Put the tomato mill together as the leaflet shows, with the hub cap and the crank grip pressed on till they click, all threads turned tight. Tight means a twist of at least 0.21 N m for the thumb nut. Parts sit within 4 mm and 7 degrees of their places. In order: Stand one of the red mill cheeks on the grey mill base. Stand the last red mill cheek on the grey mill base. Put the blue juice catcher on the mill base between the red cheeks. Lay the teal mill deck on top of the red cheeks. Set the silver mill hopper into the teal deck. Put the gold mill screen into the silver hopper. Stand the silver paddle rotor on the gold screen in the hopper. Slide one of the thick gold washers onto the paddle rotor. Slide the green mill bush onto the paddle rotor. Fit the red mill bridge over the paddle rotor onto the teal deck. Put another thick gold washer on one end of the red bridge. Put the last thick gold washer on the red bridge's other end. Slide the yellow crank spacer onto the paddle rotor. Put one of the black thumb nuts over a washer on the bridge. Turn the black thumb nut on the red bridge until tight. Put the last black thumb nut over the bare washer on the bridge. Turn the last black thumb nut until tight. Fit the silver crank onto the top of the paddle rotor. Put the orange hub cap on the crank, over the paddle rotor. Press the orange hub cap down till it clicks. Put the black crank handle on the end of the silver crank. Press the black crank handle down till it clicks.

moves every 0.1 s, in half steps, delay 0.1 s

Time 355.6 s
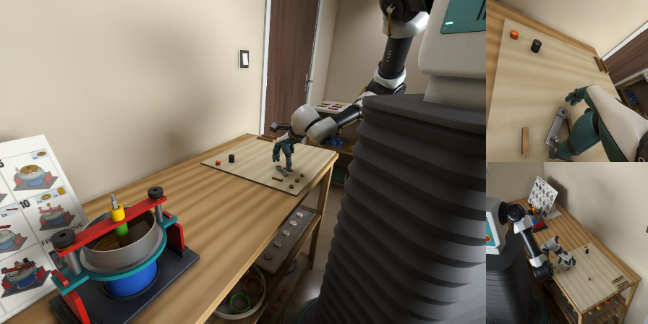C525 R539596454501600496468505595088t515495624i524598626m506598626r490540566l478539560e621526454

R499520497t500506500i500495500m500496500
R498512499
Rt500505500i500496500m500495500
R499500497t500505500i500496500m500495500
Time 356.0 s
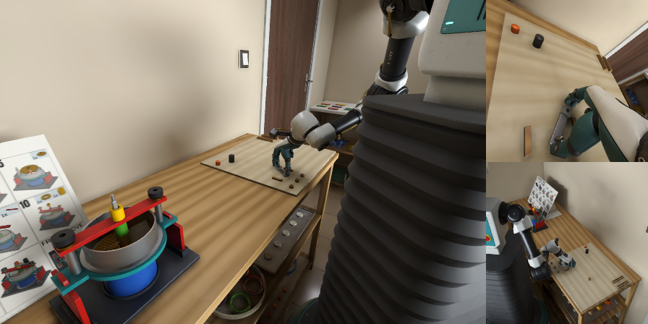C525 R539599454501600496468505595078t515501624i524593626m506594626r490540566l478539560e621527452

Rt500505500i500496500m500495500
Rt500505500i500496500m500495500
Rt500505500i500496500m500495500
Rt500503500i500499500m500499500
Rt500507500i500498500m500498499r500500499l501500499
Rt500512500i500496500m500496499r500500497l501500497
R499494497t500513500i500495500m500494499
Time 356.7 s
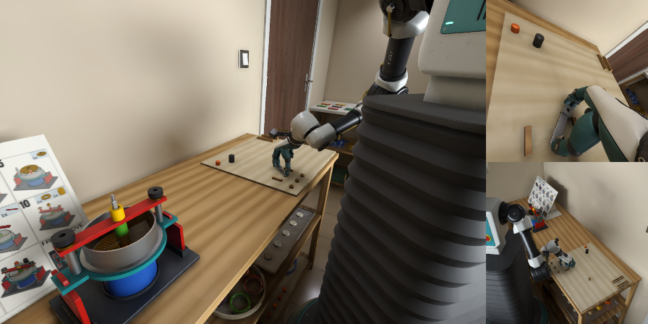C525 R539600454501600496468505595070t515505624i524590625m506590625r490540566l479539559e622528451

R499478497t501513500i499493500m500493500r500500497l501500497
R499460497r500500497l501501497
R499446497
R499444497r500500497l500500498
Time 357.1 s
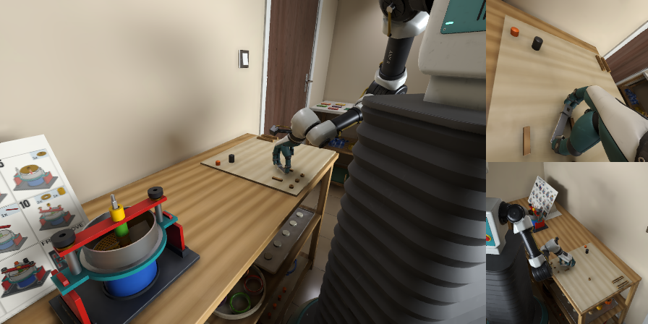C525 R539594454501600496468504595069t515506624i523589625m506589625r490540562l479540555e621524456

R499462497501500498500t500513500r500501497l500500498
R499484497
hold
Ri500494500r500501498l500501498
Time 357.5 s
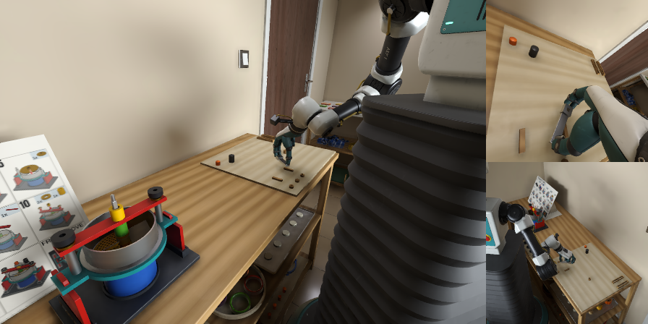C525 R539588454502600496468505595069t515506624i523589625m506589625r490541558l479540553e620521460

R495494496500498500500
R485474485500494500500
R471452470500486500500r500501499l500501499
R452442451500476500500
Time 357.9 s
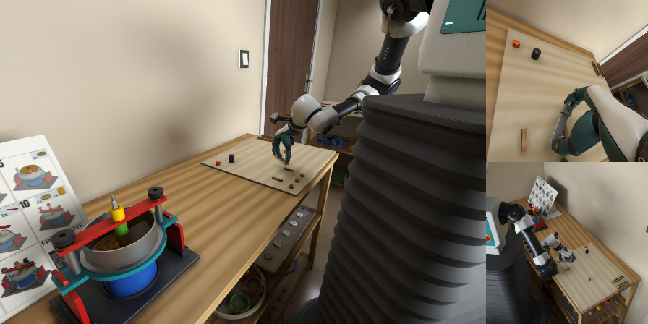C525 R536584452502600496464505593069t515506624i524589625m506589625r490542557l478541551e618521461

R436442437500470500500
R427444427500466500500
R426446424500464500500
R426448424500462500500
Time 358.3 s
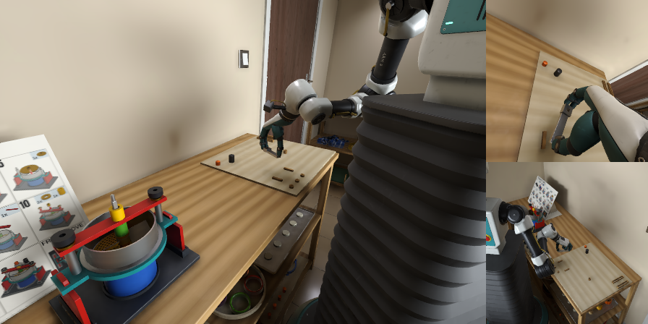C525 R522572438503600496443505582069t515506624i524589625m506589625r490542556l478542551e610534447

R427448427500464500500
R427448427500464500500
R425448426500464500500
R425448426500464500500
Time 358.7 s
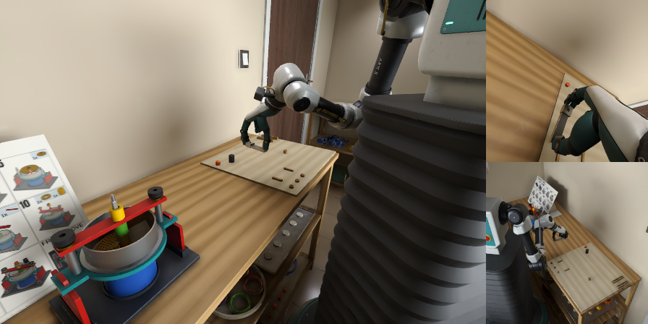C525 R507562424504600497424505565069t515506624i524589625m506589625r490542556l478542551e595545427

R425448426500462500500
R428450425500462500500
R430452424500462500500
R435456424500462500500
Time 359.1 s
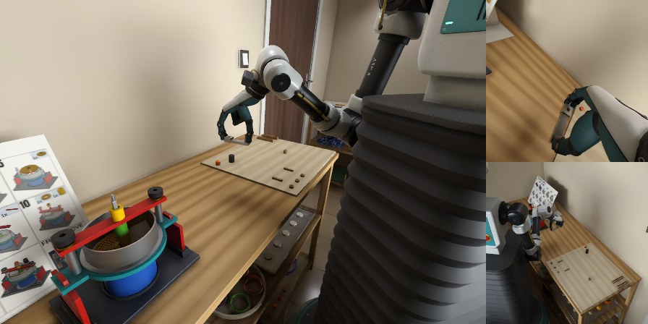C525 R491552409505600498409505542069t515506624i524589625m506589625r490542556l478542551e577546409

R436460422500460500500
R441466425499462502500
R445468426499462502500
R449472426498462499500
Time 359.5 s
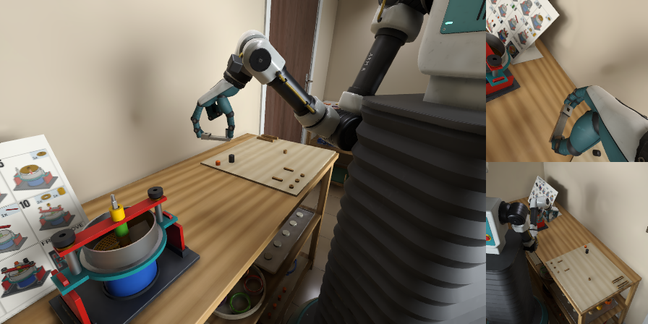C525 R478545393505600499401505515069t515506624i524589625m506589625r490542556l478542551e564542395

R452476425498462499500
R454482424499460502500
R458486425499460502500
R462490427500462500500
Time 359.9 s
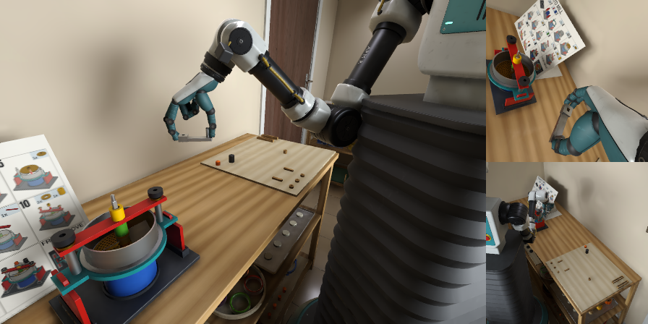C525 R468542378506600501401506487069t515506624i524589625m506589625r490542556l478542551e554536387

R464490428500462500500
R468494427497462501500
R468496427497462501500
R470496428500462500500
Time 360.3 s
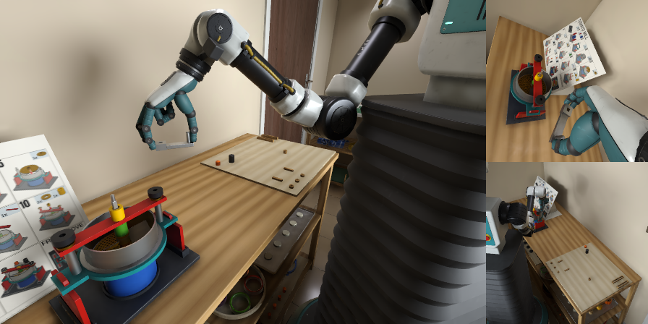C525 R460541363506600502409506460069t515506624i524589625m506589625r490542556l478542551e547529380

R468494427499462502500
R468496427499462502500
R468498427500462500500
R469500430500462500500
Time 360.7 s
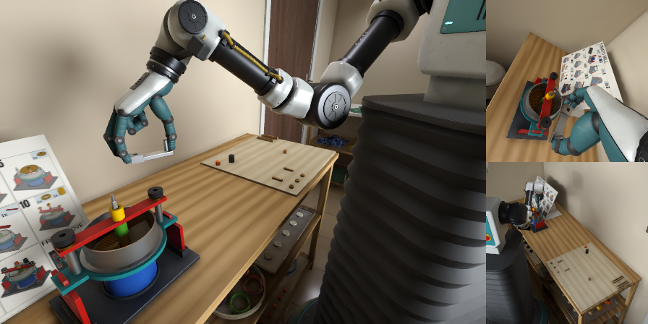C525 R453541348505600504423507436069t515506624i524589625m506589625r490542556l478542551e539521375

R473504436499466502500
R481518453499476502500
R490530472500486500500
R498522488498492499500
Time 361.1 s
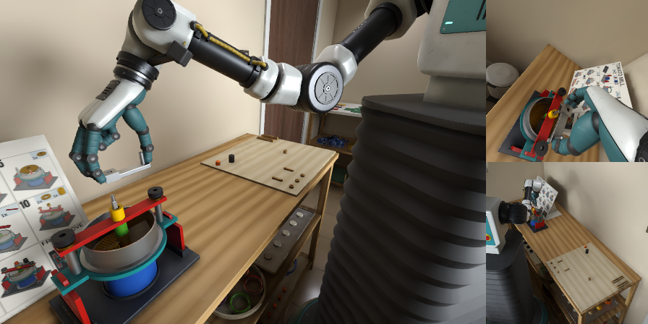C525 R448546338505600505437507423069t515506624i524589625m506589625r490542556l478542551e534514373

hold
R502496501499500502500
hold
hold
